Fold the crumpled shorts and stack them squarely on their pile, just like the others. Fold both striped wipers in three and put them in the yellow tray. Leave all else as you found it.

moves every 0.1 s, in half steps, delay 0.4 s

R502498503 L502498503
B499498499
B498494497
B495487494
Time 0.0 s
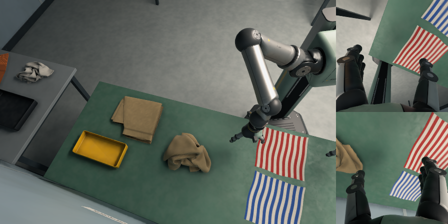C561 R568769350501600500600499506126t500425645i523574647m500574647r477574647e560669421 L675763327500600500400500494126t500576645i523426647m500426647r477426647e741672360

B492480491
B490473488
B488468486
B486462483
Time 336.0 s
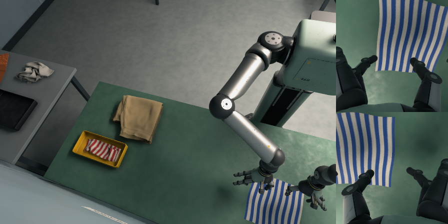C561 R576793298493597475404500526073t500449645i523602629m500540646r477603629e529690357 L623793283490596476406499535074t500551645i523397629m500460647r477400631e697693295

R516514518492498502500t500510500m500496500 L514514515492504502500t500490500m500504500
R515512517492500502500t500512500 L514514515494504501500t500489500
R516512518494500501500t500512500 L514512515495502503500t500488500
R516514518494498501500t500506498i500499501m500489497r500499501 L514512515495502503500t500493498i500502502m500511497r500499499
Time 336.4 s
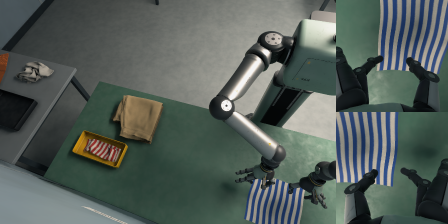C561 R580796301492595471403500526051t500459645i523602629m500527647r477603629e529693357 L626796286487595472407499538051t500542645i523397629m500473647r477400631e701695295

R515516517t500501500i500500499m500499500r500500499 L515514517496504500500t500499500i500501500m500501500r500498498
R515516517496500500500t500502500m500502501 L512516516496504500500t500498500m500498500
R513514518494500501500t500503500i500501499 L511516514495502503500t500497500i500499499r500496496
R512514516t500503500r500502498 L511514514495502503500t500497500i500498498
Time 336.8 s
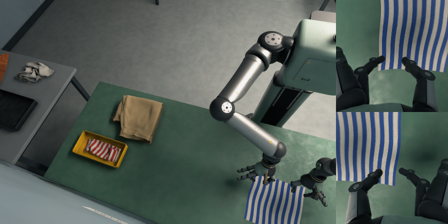C561 R583799305491594466403500525035t500470645i523602629m500523646r477603629e529695357 L629799289485593468408499540036t500530645i523397629m500477647r477400631e704698296

R512516516496498500500m500501500r500502498 L514514515
R513516518496498500500 L511516514497502502500i500496496r500497498
R513518518496500500500 L511518514496504500500i500496496
R514516515494500501500r500502498 L511516514496504500500
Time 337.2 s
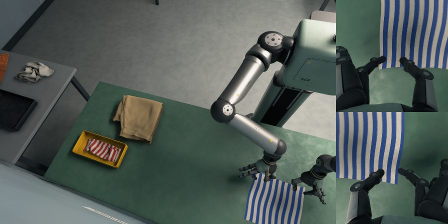C561 R586802308491592462403500524031t500473645i523602629m500522647r477599632e531699357 L631803292483592465409499542031t500527645i523401632m500478646r477400632e707700297

R511516514 L510516513497502502500
R509516515497500502500 L510516513497502502500
R507514512497500502500r500502498 L509512511497502502500
R508510509 L505508509497502502500
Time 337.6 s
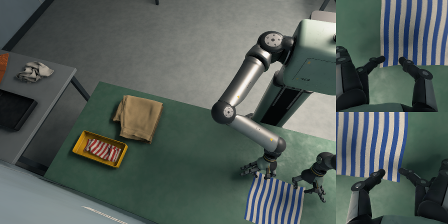C561 R589806311491591459403500524030t500475645i523603629m500523647r477598633e532702357 L634807294482591463410500544030t500525645i523401632m500477646r477399630e709703298

R505508509r500503497 L504506507
R503504505497500499500 L503504505
Rr500505496
hold
